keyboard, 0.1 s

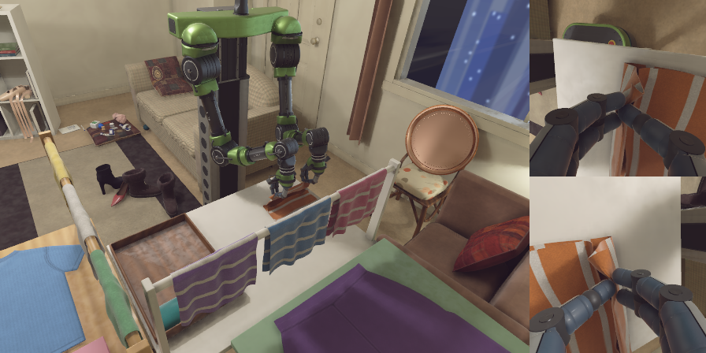R 92 906 1118, -25 91 33, -47 -41 78, 0, tips 0 -11 145, 12 4 147, -12 5 147. L 232 907 1221, -25 91 33, 55 42 -72, 0, tips 0 9 145, 12 -1 146, -12 -3 147. Base. Camera 1004, 3 59 80, 100 -5 0

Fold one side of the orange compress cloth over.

R> d6 f5 s9 i1 j1 L> d6 f5 s9 i1 j1
